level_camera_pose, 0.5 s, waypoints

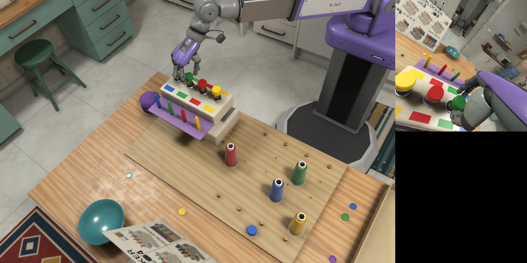R -120 782 793, 0 100 1, -80 1 -60, 38, tips 15 21 122, 24 74 123, 6 74 123, -8 31 78, -18 32 70. Base. Camera 1037, -9 81 58, 99 11 0
R470695448500600501420501440038t500500500i500500500m500500500r500500500l500500500 B500500500

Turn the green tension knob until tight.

R470695449500600500484500401024t500507500i500492500m500492500r500500499l500500501
